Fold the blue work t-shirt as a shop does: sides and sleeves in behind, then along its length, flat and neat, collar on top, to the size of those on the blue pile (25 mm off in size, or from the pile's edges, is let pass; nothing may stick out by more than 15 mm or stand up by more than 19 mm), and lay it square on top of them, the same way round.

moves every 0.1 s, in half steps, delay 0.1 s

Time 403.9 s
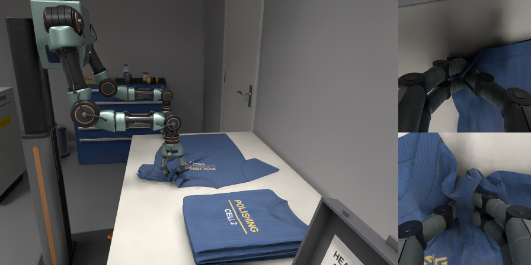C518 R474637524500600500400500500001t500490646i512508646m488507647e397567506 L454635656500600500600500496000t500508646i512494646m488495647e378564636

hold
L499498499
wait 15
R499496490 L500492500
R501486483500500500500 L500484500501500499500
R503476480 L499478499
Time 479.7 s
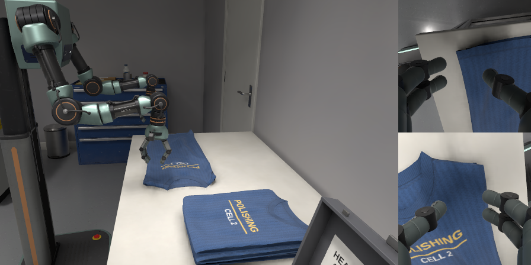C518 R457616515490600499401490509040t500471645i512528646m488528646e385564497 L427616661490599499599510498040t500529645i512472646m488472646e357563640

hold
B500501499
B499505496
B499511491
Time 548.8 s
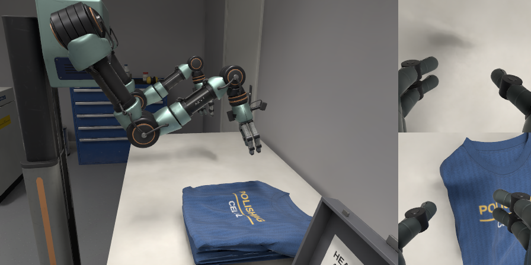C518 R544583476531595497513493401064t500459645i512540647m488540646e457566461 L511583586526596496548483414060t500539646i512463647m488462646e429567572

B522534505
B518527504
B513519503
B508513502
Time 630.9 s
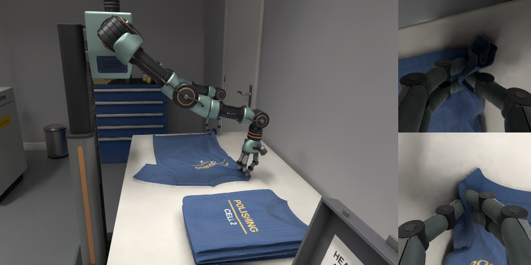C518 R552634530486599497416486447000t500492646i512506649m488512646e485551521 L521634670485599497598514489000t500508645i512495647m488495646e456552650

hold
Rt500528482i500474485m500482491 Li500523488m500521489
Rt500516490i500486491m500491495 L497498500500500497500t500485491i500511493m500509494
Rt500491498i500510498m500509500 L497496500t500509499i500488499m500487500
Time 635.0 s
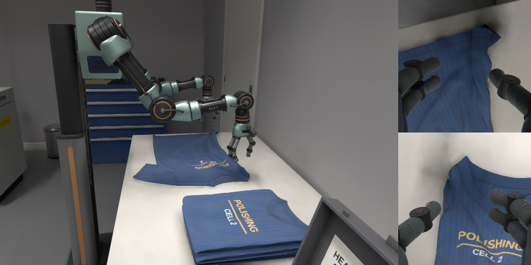C518 R539615528505600501415504448054t500464646i512535647m488535647e453563512 L507615667504600501599496489054t500537645i512465646m488465646e424563645

B440500499
B445500499
B452500500
B464500500
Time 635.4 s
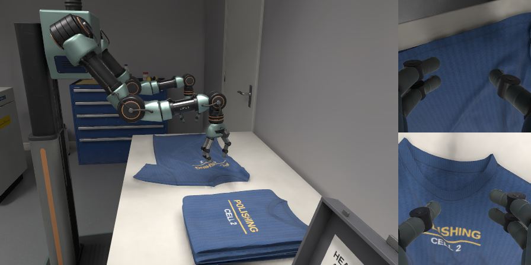C518 R516615522505600501415505448054t500464646i512535647m488535647e435562508 L485614662505600501599495489054t500537645i512465646m488465646e406563641

B477500500
B490500500
hold
hold
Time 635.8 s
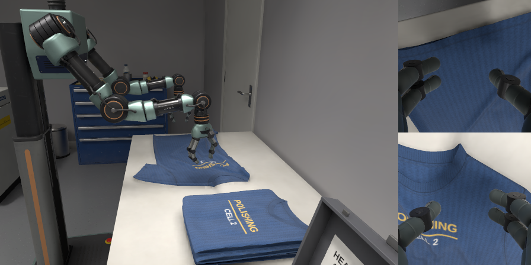C518 R505614520505600501415505448054t500464646i512535647m488535647e424562506 L474614659505600501599495489054t500537645i512465646m488465646e395562638

hold
hold
hold
hold
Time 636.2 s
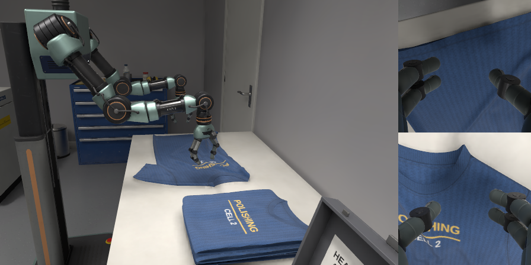C518 R506615520505600501415504448054t500464646i512535647m488535647e424562506 L475615660504600501599496489054t500537645i512465646m488465646e395563638

hold
hold
hold
R485516495500502500500t500499500m500501500 L473518495500498500500i500499500m500499500
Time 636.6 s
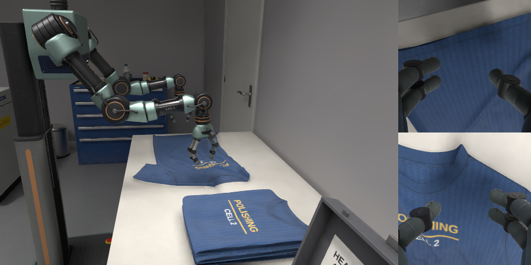C518 R506615520505600501415505448054t500464646i512535647m488535647e424562506 L475615659505600501599496489054t500537645i512465646m488465646e395563638

R471536492500506503500 L449536490500496503500
R468542492498508504500 L444542490500496503500
R476538492500506503500 L454536491499496501500
R480536494500506503500 L463538493498494504500
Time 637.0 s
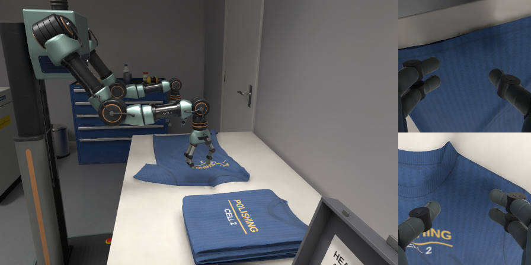C518 R501621519503600500413503451055t500463645i512535647m488536647e421565505 L467621658503600501600497491055t500537645i512464646m488464646e388567637

R485536495500506503500 L472536493498494504500
R489534497500504503500 L479534495
R490530495 L483532497
R492524497 L487526498500500503500
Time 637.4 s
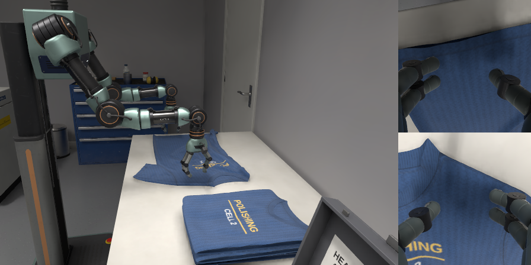C518 R498630518500600500411501454055t500463645i512535647m488536647e419566505 L461630657501600500600499494055t500537645i512464646m488464646e382570636

R493522498 L490522498
R496518498499500501500 L494516500
R497514500 L496514498
R499508501 L499510499
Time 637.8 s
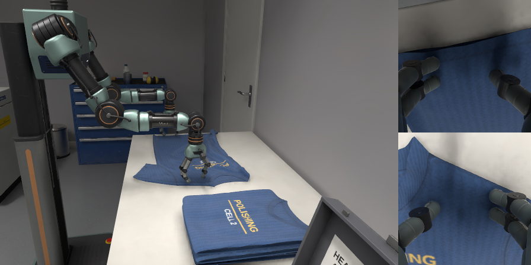C518 R497636517500600500411499454055t500463645i512535647m488536647e419566505 L459635656500600500600500494055t500537645i512464646m488464646e382570636

R497508500 L499508499
R499504499 L500504500
R499504499 L497504500t500501500
Ri500501500
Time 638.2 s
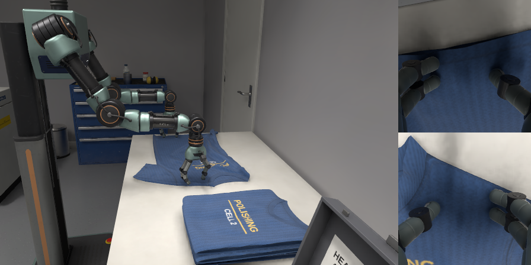C518 R497637517500600500411500454055t500463645i512535647m488536646e420566505 L459637656500600500600500494055t500537645i512464646m488464646e382570636

hold
Lm500500501
R497504500 Li500500501
Rt500504500i500496500m500496500 Lt500496501i500504501m500504501
Rt500505500i500495500m500495500 Lt500495500i500505500m500505500
Rt500505500 Lt500495500i500505500m500505500
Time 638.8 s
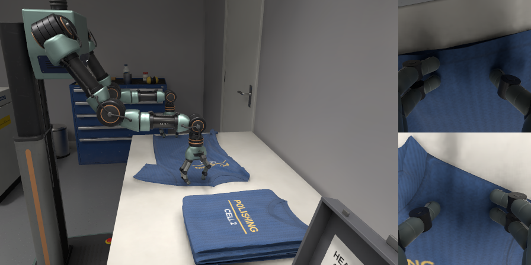C518 R497637517500600500411499454055t500464645i512536646m488536646e420565505 L459637656500600500600500494055t500536646i512465647m488465647e382570636

Rt500505500i500495500m500495500 Lt500494500i500505500m500505500
Rt500505500i500495500m500495500 Lt500495500i500505500m500505500
Rt500505500i500495500 Lt500495500i500505500m500505500
Rt500505500i500495500m500496500 Lt500495500i500505500m500505500
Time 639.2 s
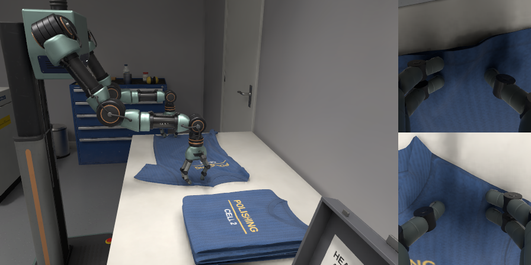C518 R498637517500600500411500454044t500469646i512530646m488531646e420565505 L459637656500600500600500494043t500530646i512470646m488470647e382570636

Rt500505500i500495500m500496500 Lt500495500i500505500m500505500
Rt500505500i500495500m500496500 Lt500495500i500505500m500505500
Rt500505500i500495500m500496500 Lt500495500i500504500m500505500
Rt500505500i500496500m500496500 Lt500495500i500504500m500505500
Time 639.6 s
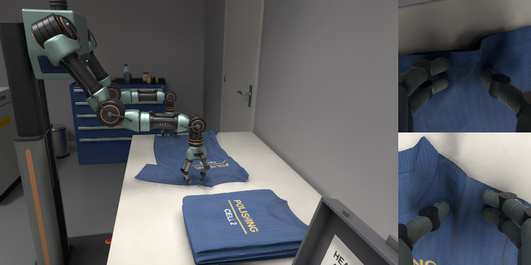C518 R498637517500600500411500454034t500475646i512525646m488527646e420565505 L459637656500600500600500494033t500525646i512475646m488475646e382570636

Rt500505500i500496500m500496500 Lt500495500i500504500m500505500
Rt500505500i500496500m500496500 Lt500495500i500504500m500505500
Rt500505500i500496500m500496500 Lt500495500i500504500m500505500
Rt500505500i500496500m500496500 Lt500495500i500504501m500505500
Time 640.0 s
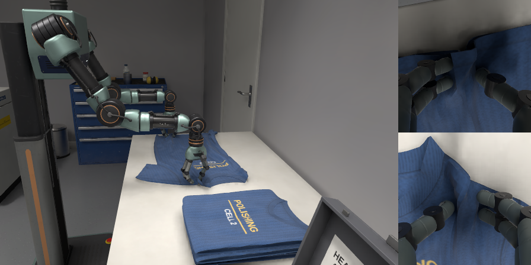C518 R498637517500600500411500454023t500481645i512520646m488522646e420565505 L459637656500600500600500494021t500519646i512480646m488481646e382570636

Rt500505500i500496500m500496500 Lt500495500i500504501m500504500
Rt500505500i500496500 Lt500495500i500504500m500504500
Rt500505500i500496500m500496500 Lt500495500i500505500m500505500
Rt500505500i500496500 Lt500495500i500505500
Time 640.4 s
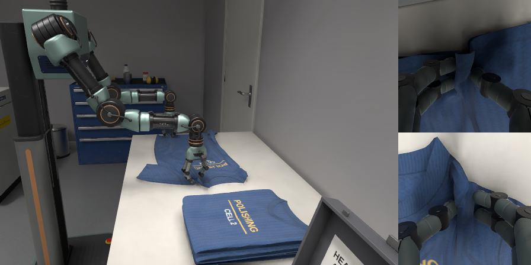C518 R498637517500600500411500454015t500486645i512517646m488519646e420565505 L459637656500600500600500494013t500514646i512485647m488485646e382570636

Rt500505500i500496500m500497500 Lt500495500i500504500m500505500
Rt500505500i500496500m500496500 Lt500495500i500505500m500505500
Rt500505500i500496500m500497501 Lt500494500i500505500m500505500
Rt500505500i500495500m500496501 Lt500499500i500505500m500506500
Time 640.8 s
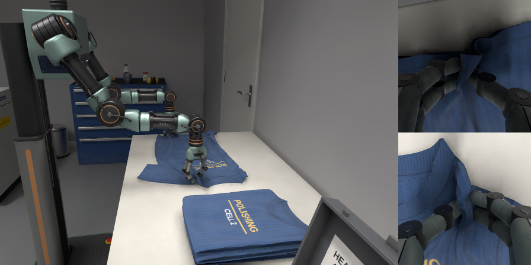C518 R498637517500600500411500454005t500492646i512512646m488515646e420565505 L459637656500600500600500494004t500510646i512490647m488489647e382570636

Rt500505500i500495500m500496500 Li500506500m500507499
Rt500500499i500494500m500494500 Li500506500m500505499
Rt500500499i500493499m500494499 Li500507499m500502499
Ri500498499m500493499 Lt500498499i500507499
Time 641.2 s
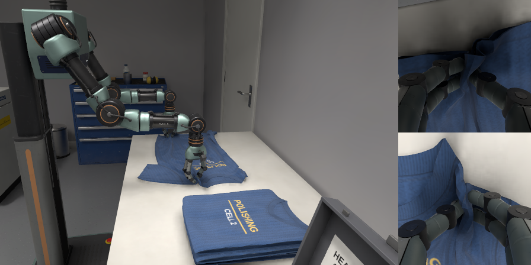C518 R497637517500600500411500454002t500492646i512510648m488512647e420565505 L459637656500600500600500494002t500511647i512493648m488491648e382570636

Rm500494499 Lt500486494i500509496m500510496
Rm500494499 Lt500476488i500516491m500519492
Rm500494499 Lt500469481i500522486m500525487
Rt500507497i500494498m500495498 Lm500523488
Rt500517491i500486494m500487494 Li500522488
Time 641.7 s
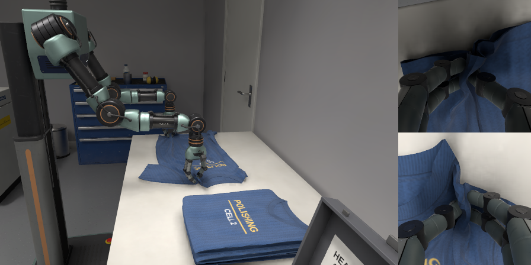C518 R498637517500600500411500454002t500491646i512510647m488509647e420565505 L459637656500600500600500494000t500510646i512494647m488493647e382570636

Rt500527484i500479489m500480489 Lt500471482
Rt500528482i500477488m500478488
Ri500478489
Rt500528483
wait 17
R496498498 L499496499
R497490500 L499490499
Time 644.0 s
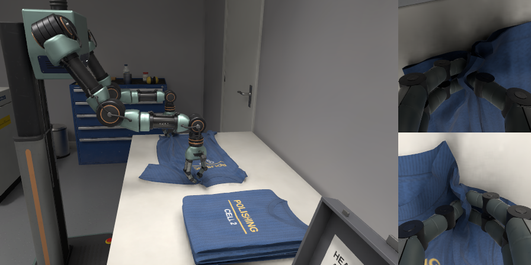C518 R498637517500600500411500454000t500492645i512509646m488508646e420566505 L459637656500600500600500494000t500508645i512495646m488495646e382570636

R500482500 L500482500
R501474499 L500476500
R501472499501500499500 L501472501500502497500
R503470500502498496500 L504470502
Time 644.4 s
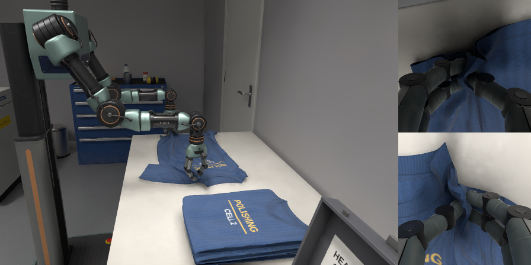C518 R498634517500600500411499454000t500492645i512509646m488508646e419566505 L459634656500600500600500494000t500508645i512495646m488495646e382570636

R507468502 L506468503500502497500
R511464503500498497500 L511464503502502496500
R513462505500498497500 L511462503
R511464503502498496500 L511462503500500497500
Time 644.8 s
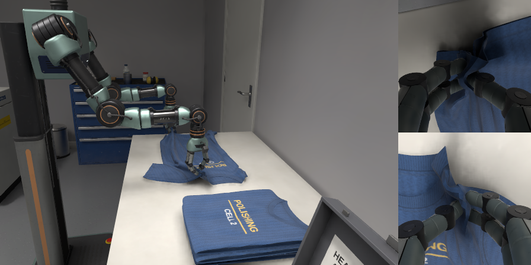C518 R500627518502600500412502453000t500492645i512509646m488508646e420565505 L461627657502600501600498493000t500508645i512495646m488495646e382570637

R506476500 L507476502500500497500
hold
R499496499
hold
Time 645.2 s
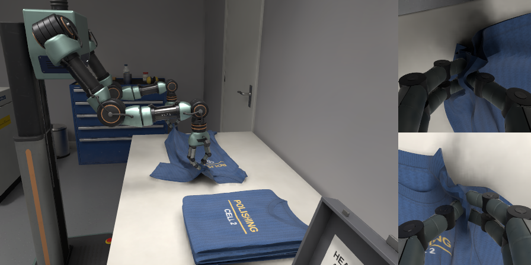C518 R502622518504600501412504452000t500492645i512509646m488508646e420565504 L463622657504600501600496492000t500508645i512495646m488495646e383569637

hold
hold
L499498501
R497498500
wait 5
R497494500 L497494500
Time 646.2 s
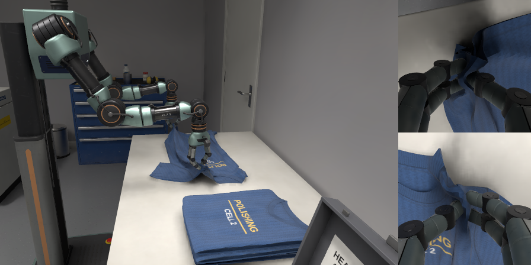C518 R502622518504600501412504452000t500492645i512509646m488508646e421565504 L463622657504600501600496492000t500508645i512495646m488495646e384569637

R497482500e503482503 L497484500e503484500
R497468500e503464503 L497468500e503466500
R499454499e503454503 L497456500e503456500
R497446500e504456502 L497446500e504456502
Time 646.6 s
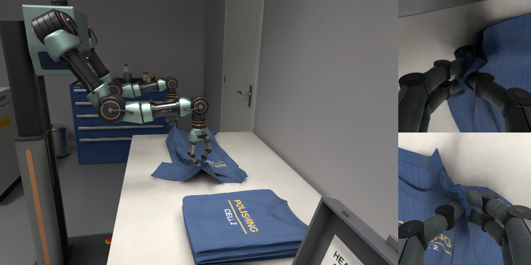C518 R502617518504600501412504452000t500492645i512509646m488508646e420562504 L463617657504600501600496492000t500508645i512495646m488495646e383566637

R497448500e504458502 L497448500e504458502
R499456499e504458502 L499456499e504458502
R499460499e504458502 L499460499e503458500
R499456499e503456503 L499456499e503456500
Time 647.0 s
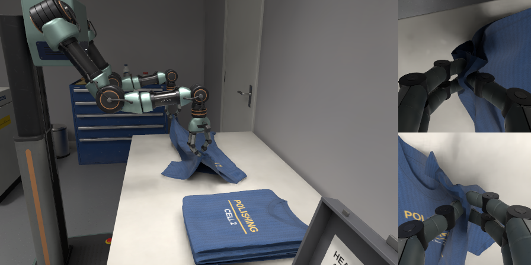C518 R502606518504600501412504452000t500492645i512509646m488508646e421550504 L463606657504600501600496493000t500508645i512495646m488495646e384555637

R497456500e503456503 L497456500e503456500
R497456500e503456503 L497456500e503456500
R497458500e503456503 L497458500e503456500
R497462500e503456503 L497462500e503456500
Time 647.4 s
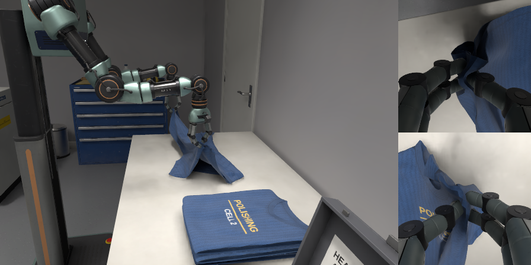C518 R502597518504600501412504452000t500492645i512509646m488508646e421543504 L463598657504600501600496492000t500508645i512495646m488495646e383548637

R499476499e503462503 L497476500e503464500
hold
hold
R497496500
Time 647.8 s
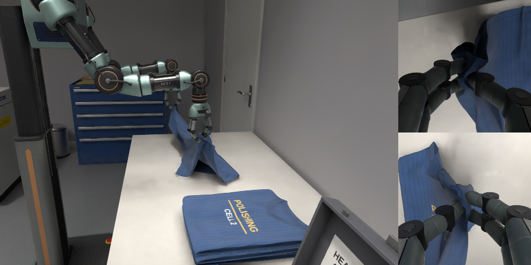C518 R502594518504600501412504452000t500492645i512509646m488508646e421536504 L463594657504600501600496492000t500508645i512495646m488495646e383541637

hold
hold
hold
B502500500
B512500500
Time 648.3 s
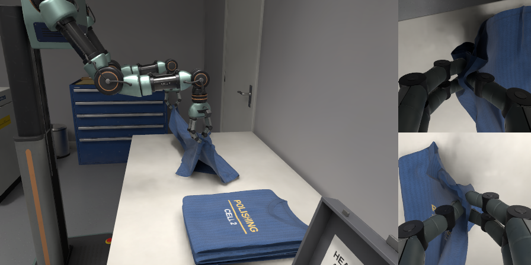C518 R502594518504600501412504452000t500492645i512509646m488508646e420537504 L463594657504600501600496492000t500508645i512495646m488495646e383541637

L500498500 B526499500
B537498500
B539498500
B533499500
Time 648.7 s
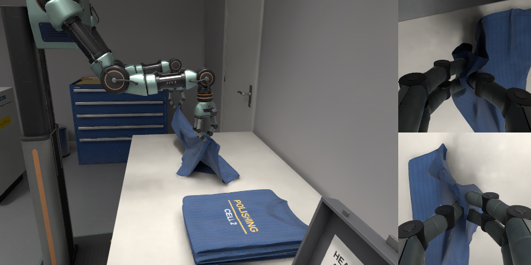C518 R510593520504600501412504452000t500492645i512509646m488508646e430536506 L471593659504600501600496492000t500508645i512495646m488495646e393541639

B521499500
hold
hold
hold
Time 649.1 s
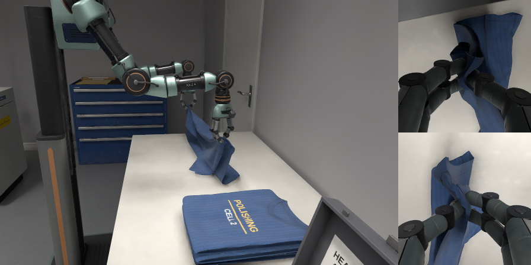C518 R523595522503600501412503452000t500492645i512509646m488508646e439537508 L484595661503600501600497492000t500508645i512495646m488495646e402541641

hold
hold
hold
hold
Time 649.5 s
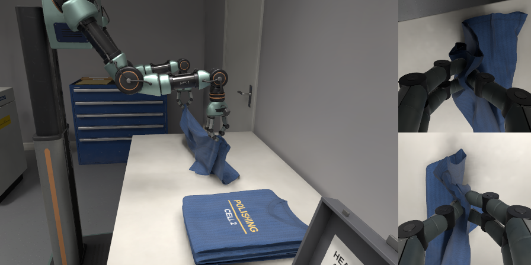C518 R519593521504600501412504452000t500492645i512508646m488508646e439536508 L481593660504600501600496492000t500508645i512495646m488495646e402541640

hold
hold
hold
R497498500
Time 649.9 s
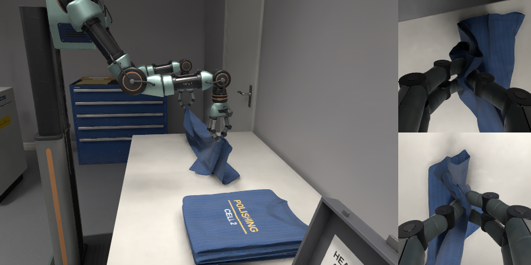C518 R521593522504600501412504452000t500492645i512508646m488508646e439537508 L482594661504600501600496492000t500508645i512495646m488495646e402541640

L503500500
R504482502500500497500 L508482500500500497500
R504456502502498490500 L511456500502502490500
R501440499502498487500 L510438502503502486500
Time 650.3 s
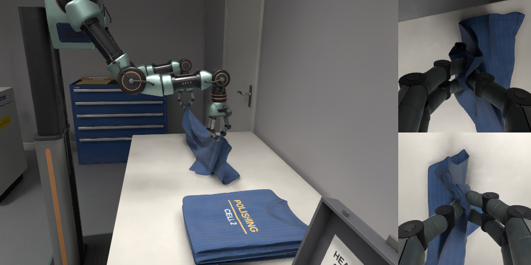C518 R521592522505600501412505452000t500492645i512508646m488508646e439537508 L483593661505600501600495493000t500508645i512495646m488495646e402541641

R500436497502498484500 L507434502503502486500
R501436499502498484500 L510438502502502487500
R503442500502498487500 L513442502502502487500
R507442502502500487500 L517442503503502486500
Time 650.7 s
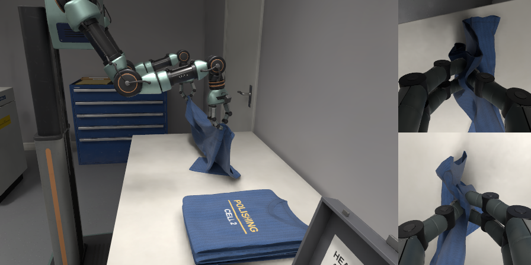C518 R522579522516599503414515451000t500492645i512508646m488508646e436538506 L485579661515599503599486491000t500508645i512495646m488495646e402541642

R506444500503500486500 L514444503503502486500
R503444500502498487500 L511442503503502486500
R501446499502498487500 L510444502502504487500
R501444499502498487500 L510446502502504487500
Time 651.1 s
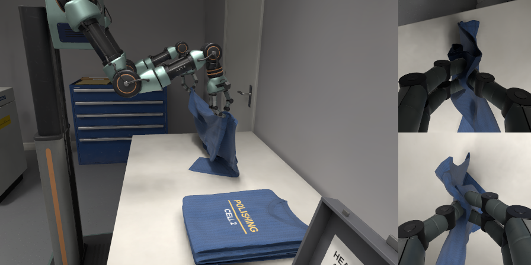C518 R524566522526596505417525450000t500493645i512508646m488508646e436539504 L490566662526596505596475488000t500508645i512495646m488495646e402540644

R501448499500498489500 L510448502503502489500
R503450500502498490500 L510450502502502490500
R504450502502498490500 L511450503502502490500
R503452500500498489500 L511452503503502489500
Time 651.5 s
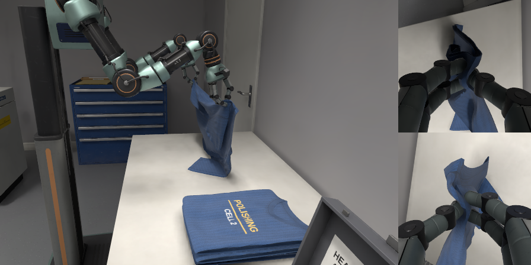C518 R525556522533594506420532450000t500493645i512508646m488508646e437538503 L492556662533594506594468486000t500508645i512495646m488495646e404539645

R501452499500498489500 L510452502503502489500
R499464499500498492500 L504464502503502492500
R497484500502500496500
hold
